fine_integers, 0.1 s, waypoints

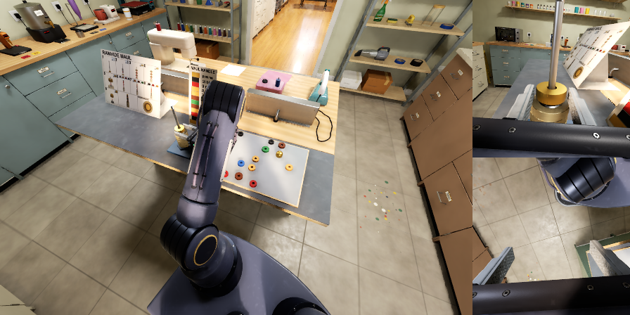R 179 -279 350, 0 0 -100, 0 100 0, 110. L 371 582 119, -16 99 0, 99 16 0, 48. Camera 34 44 653, 51 36 -78, 57 -82 0
17913,-27917,34972,10,-31391,9,11000,37093,58205,11913,-10909,-12792,-10860,4810

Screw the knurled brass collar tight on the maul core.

17869,-27920,34978,10,-31402,9,11000,37147,60598,11936,-10973,-12837,-10843,4810
